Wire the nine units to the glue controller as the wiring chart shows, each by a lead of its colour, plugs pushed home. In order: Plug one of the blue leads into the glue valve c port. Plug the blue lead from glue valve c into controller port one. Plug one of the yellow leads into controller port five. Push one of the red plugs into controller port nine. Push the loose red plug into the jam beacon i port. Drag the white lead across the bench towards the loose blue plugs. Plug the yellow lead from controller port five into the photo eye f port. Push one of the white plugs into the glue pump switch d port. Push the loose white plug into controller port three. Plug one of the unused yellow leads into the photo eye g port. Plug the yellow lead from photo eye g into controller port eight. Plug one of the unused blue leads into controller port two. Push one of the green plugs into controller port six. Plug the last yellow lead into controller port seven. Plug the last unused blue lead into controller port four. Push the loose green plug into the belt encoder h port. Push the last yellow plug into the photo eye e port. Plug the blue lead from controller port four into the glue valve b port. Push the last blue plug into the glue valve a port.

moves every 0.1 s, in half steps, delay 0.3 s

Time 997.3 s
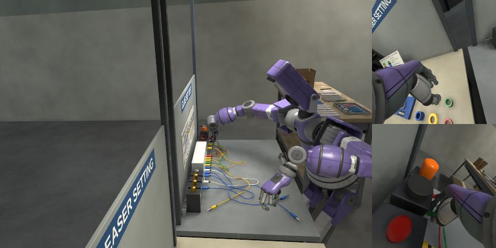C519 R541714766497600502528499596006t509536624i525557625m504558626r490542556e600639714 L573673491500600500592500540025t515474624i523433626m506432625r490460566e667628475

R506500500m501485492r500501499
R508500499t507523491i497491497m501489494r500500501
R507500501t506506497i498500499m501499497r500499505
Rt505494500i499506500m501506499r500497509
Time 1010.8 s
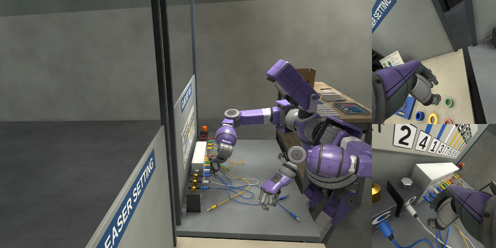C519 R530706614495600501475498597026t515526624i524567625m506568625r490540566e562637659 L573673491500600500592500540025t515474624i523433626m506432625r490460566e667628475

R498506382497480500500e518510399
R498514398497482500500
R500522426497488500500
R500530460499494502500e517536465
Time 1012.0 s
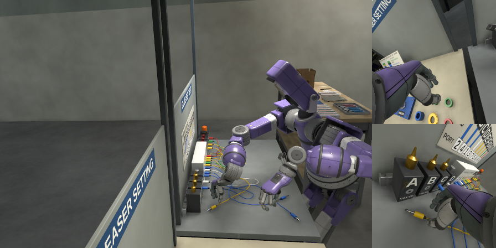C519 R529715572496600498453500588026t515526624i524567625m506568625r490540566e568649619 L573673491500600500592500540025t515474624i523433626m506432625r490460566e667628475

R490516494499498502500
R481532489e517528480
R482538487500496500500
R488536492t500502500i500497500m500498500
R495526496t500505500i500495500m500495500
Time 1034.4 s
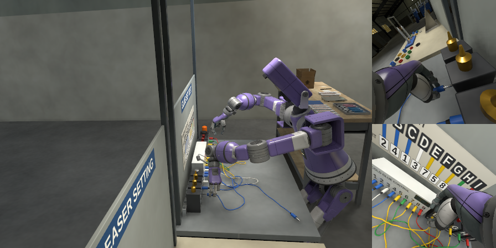C519 R545673698500600500401500512027t515526624i523568626m506567626r490540566e630631741 L522713580492600501491499600008t515466625i525443626m506443625r490457556e576645557

L490500502
L487498502
L487498502
hold
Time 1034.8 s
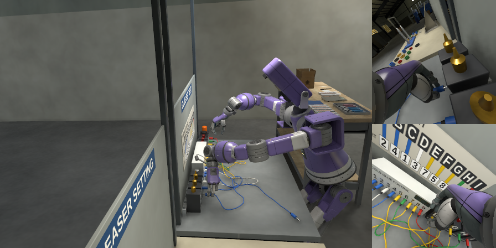C519 R545672698500600500401500512027t515526624i523568626m506567626r490540566e630631741 L520714581492600500491499600008t514466625i525443626m506443625r490457556e576645559

L494500500
L497500500
hold
Lt503481493i497510496m500507497
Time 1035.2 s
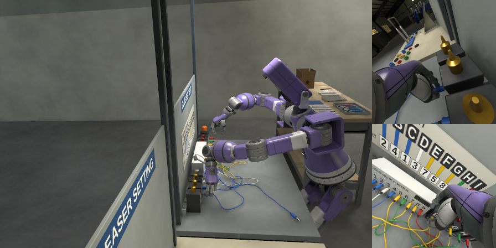C519 R545672698500600500401500512027t515526624i523568626m506567626r490540566e630631741 L519713581492600500491499600008t514466625i525443626m505442625r490457556e576645561

Lt504471488i496515494m500512494
Lt505468486i496517493m500513493
L496500502
Lm499514493
L492498503
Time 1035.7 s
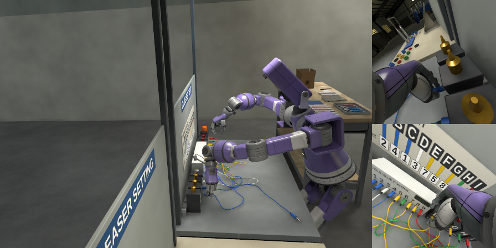C519 R545672698500600500401500512027t515526624i523568626m506567626r490540566e630631741 L518714581492600500491499600007t513465624i524443626m506442625r490457556e576645561

L489498504
L485498505
L482498506
L479498506
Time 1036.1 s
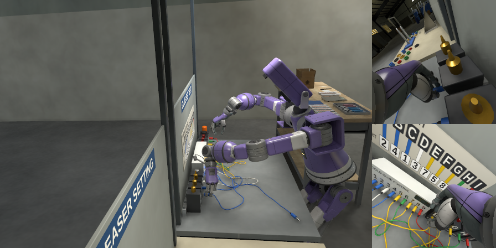C519 R545672698500600500401500512027t515526624i523568626m506567626r490540566e630631741 L518714581492600500491499600007t513465624i526444626m506442625r490457556e576646562

L478498507
L479498506
L482498506
L482498506
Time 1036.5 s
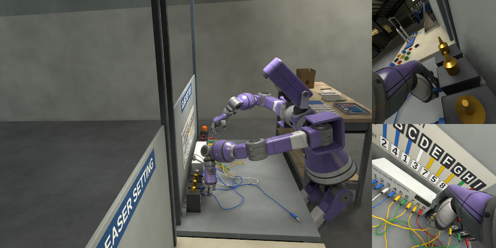C519 R545672698500600500401500512027t515526624i523568626m506567626r490540566e630631741 L517713581492600500490499600006t512465624i526444626m506442625r490457556e576646564

L482498506
hold
hold
L489498504
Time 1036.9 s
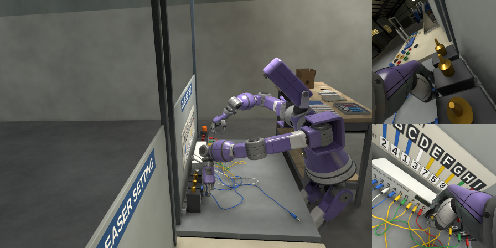C519 R546672698500600500401500512027t515526624i523568626m506567626r490540566e630631741 L515713581493600500490500600006t512464624i526444626m505442625r490457556e576646568

L495500503
L499500502
hold
hold
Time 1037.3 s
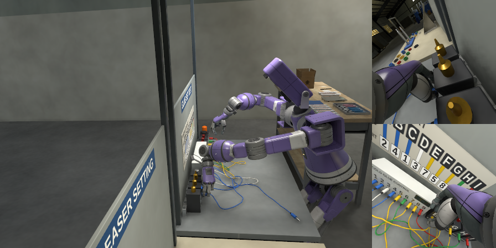C519 R546672698500600500401500512027t515526624i523568626m506567626r490540566e630631741 L515713581493600500490500600006t512464624i526444626m505442625r490457556e576646567

hold
L496498502t503480493i496510496m500509496
L497496503t500497499i499502499m500502499
L502490501t500501500i500499500m500499500
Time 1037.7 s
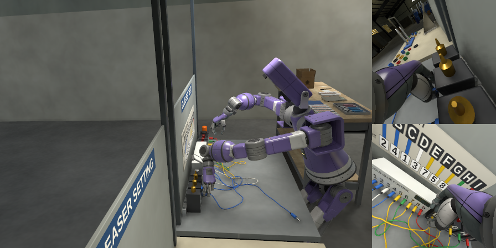C519 R545672698500600500401500512027t515526624i523568626m506567626r490540566e630631741 L515713581492600500490499600006t513464624i527444626m506442625r490457556e576646566

L506480500500502500500t500501500i500499500m500499500e499480483
L520468496500510500500t500502500i500498500m500498500
L533462492501522498500t501503500i500496500m500497500r500501502
L544472485501542498500t502507500i499492499m500492500r500501505
L555484482498560499500t502507500i498492499m500492500r500501505
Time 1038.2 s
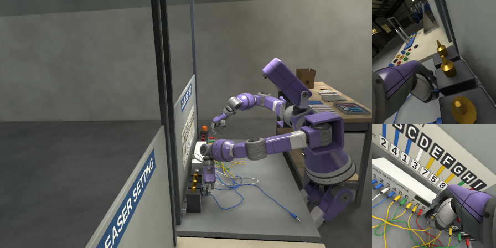C519 R545673698500600500401500512027t515526624i523568626m506567626r490540566e630631741 L516711582491600500491499600008t512465624i526443626m506441625r490457556e575644564

L564494478498576499500i498494500m500496500r500501506e533470394
L569500478501586498500r500501505e545468389
L573502476500590497500r500501504e558472386
L575502477500592497500e568478393
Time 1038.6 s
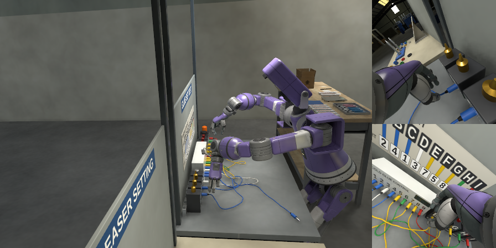C519 R545673698500600500401500512027t515526624i523568626m506567626r490540566e630631741 L525705579492600502522500598022t514471624i525435625m506434625r490458560e578638545

L572502477500590497500e579482399
L572502477500590500500e592484402
L571502479500590500500
L572502477500590497500
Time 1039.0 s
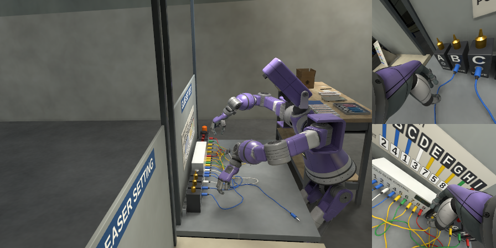C519 R545673698500600500401500512027t515526624i523568626m506567626r490540566e630631741 L540705574495600506578500563026t514474624i524432626m506433625r490460565e590632521

L569502478500588497500
L568502476501588498500
L559502480501578498500
L550500482500568500500
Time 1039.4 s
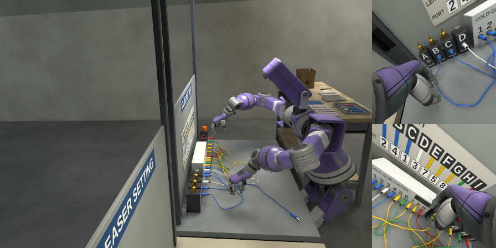C519 R545672698500600500401500512027t515526624i523568626m506567626r490540566e630631741 L556706569500600506600500500026t514474624i524432626m506433625r490460566e611630502

L546500484500564500500
L543502484501560498500e540508490
L543502484501558498500e535520493
L546502484500560497500e528520495
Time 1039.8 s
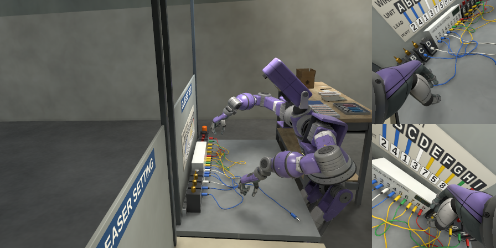C519 R545672698500600500401500512027t515526624i523568626m506567626r490540566e630631741 L570706565503600504582500443026t514474624i524432626m506433625r490460566e630629494

L554502480498570499500
L565502479500584500500
L571502479501592498500
L572502477500594497500
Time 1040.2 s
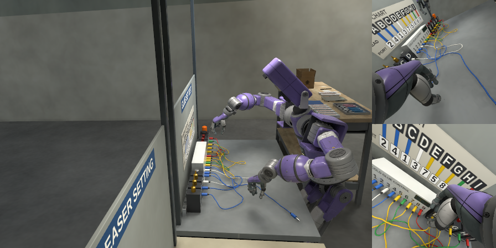C519 R545672698500600500401500512027t515526624i523568626m506567626r490540566e630631741 L580706562505600503549500413026t514474624i524432626m506433625r490460566e639632492

L569502478500590497500
L572502477498594499500
L570502476498592499500
L566504478497584497500e475494505
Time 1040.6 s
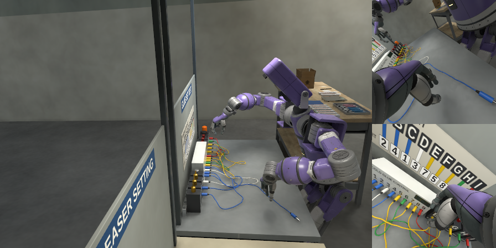C519 R545673698500600500401500512027t515526624i523568626m506567626r490540566e630631741 L595706557504600499487500401026t514474624i524432626m506433625r490460566e640633491

L555512482497570497500e474498506
L541522485498556499500e476506506
L523532491498534499500e479514506
L510534495498514499500e479508506
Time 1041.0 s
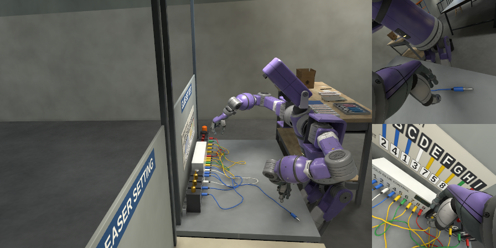C519 R545672698500600500401500512027t515526624i523568626m506567626r490540566e630630741 L610707552502600497428499431026t514474624i524432626m506433625r490460566e637633492

L503528497e482504506
L500518500e492508503
L500508500e500506500
Le499502502
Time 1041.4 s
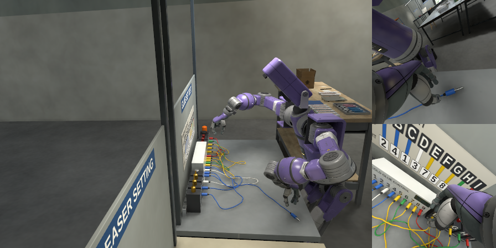C519 R545672698500600500401500512027t515526624i523568626m506567626r490540566e630631741 L616713550502600496411500454026t514474624i524432626m506433625r490460566e633634493

hold
hold
L505516488498502499500
L510530479498504499500
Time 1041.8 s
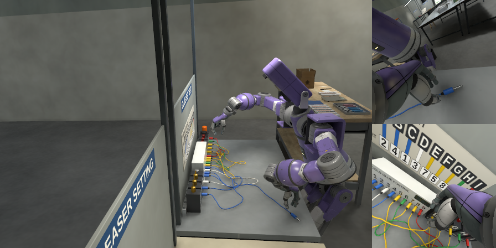C519 R545672698500600500401500512027t515526624i523568626m506567626r490540566e630631741 L616716550502600496411500454026t514474624i524432626m506433625r490460566e632635493

L508536481
L505534488500502500500t501497500i500504500m501502500
L504526495t501495500i500506500m501504500
L501518498i500506500m500504500
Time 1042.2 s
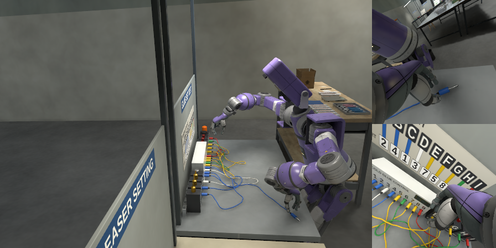C519 R545673698500600500401500512027t515526624i523568626m506567626r490540566e630631741 L618720547502600495410500455026t514474624i524432626m506433625r490460566e632636493

L500510500t500496500i500506500m500504500
L500504500t500496500i500506500m500504500
Li500506499m500504500
Li499505499m500504500
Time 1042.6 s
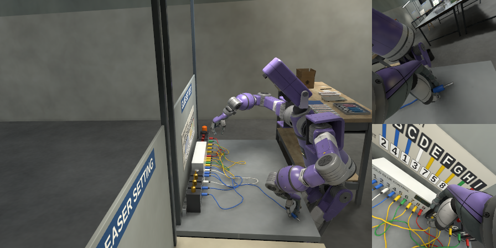C519 R545673698500600500401500512027t515526624i523568626m506567626r490540566e630631741 L618725546503600495410500456016t515469624i524438626m506437625r490460566e631638494

Lt500501500i499501499m500504500
Lt500499499i499502499m500499500
Lt500493498i499504499m500501499
Lt501487496i499507498m499503498r500500497
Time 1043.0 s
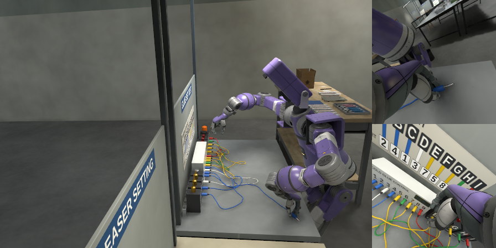C519 R545673698500600500401500512027t515526624i523568626m506567626r490540566e630631741 L618725546503600495410500456011t515467625i524442626m506441625r490460566e631638494

Lt501484496i499508498m499506498
Lt502486496i498508497r500500497
L498500499r500500497
L498490499i498509497
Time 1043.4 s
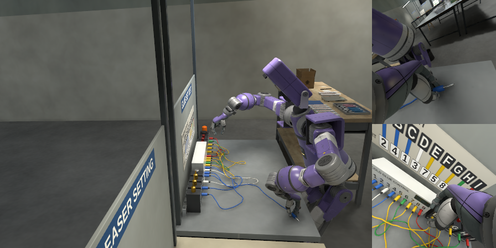C519 R545673698500600500401500512027t515526624i523568626m506567626r490540566e630631741 L618725546503600495410500456009t515466624i524442626m506441624r490460564e631638494

L500476500r500500497
L502450501
L497432500500496500500r500499497
L489430501500484500500
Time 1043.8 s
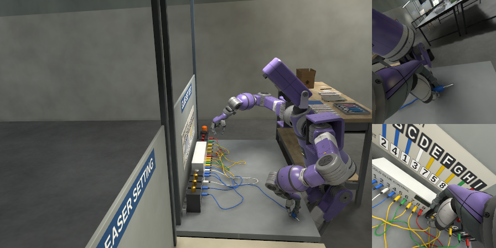C519 R545673698500600500401500512027t515526624i523568626m506567626r490540566e630631741 L618723546502600495410500456008t514466624i524442626m506442625r490460560e632638494

L478442505498470499500
L461462506498448499500r500499499
L447484510498430499500
L438496510498418499500
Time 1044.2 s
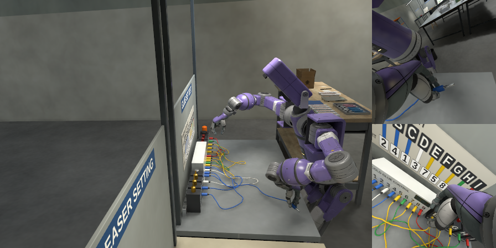C519 R545672698500600500401500512027t515526624i523568626m506567626r490540566e630631741 L617710546502600495414500449008t514466624i524443626m506442625r490459557e638635492

L433500511498410499500r500499499
L431500510499408502500
L433500511499408502500
L436500511499410502500
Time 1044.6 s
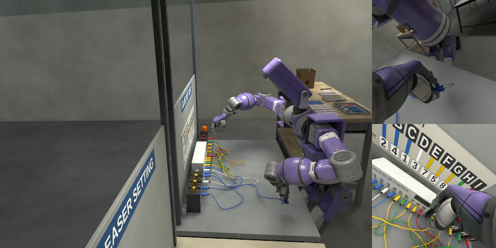C519 R545673698500600500401500512027t515526624i523568626m506567626r490540566e630631741 L605706549506600496453499412008t514466624i524443626m506442625r490458556e642634491

L434502512500408500500
L437500512502412501500
L441500510500416503500
L447500510499424502500
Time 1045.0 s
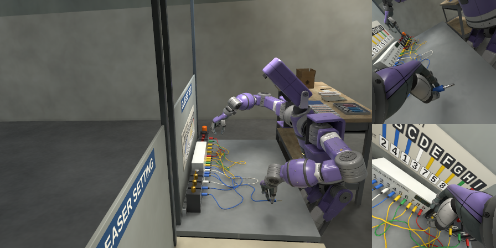C519 R545672698500600500401500512027t515526624i523568626m506567626r490540566e630631741 L591706551508600499519498402008t514466624i524443626m506442625r490457556e647634491

L448500511499426502500
L448500511499430502500
L450500512500432503500
L451500511500430503500e448500508
